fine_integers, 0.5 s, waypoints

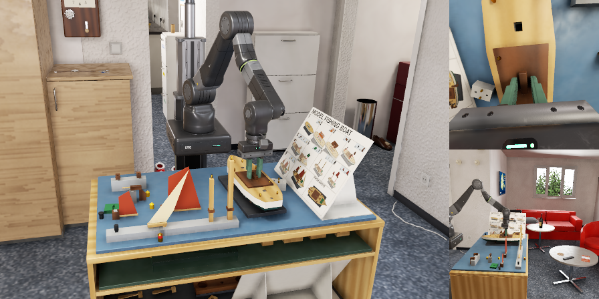R 622 82 109, 0 0 -100, 7 -100 0, 24. Base. Camera 1912 -375 713, -90 24 -35, 25 97 3
62231,8180,10931,-31362,-1049,43,2390,0,0,0

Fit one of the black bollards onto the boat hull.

60751,5183,14305,-31407,-1048,27,3590,24,-47,2
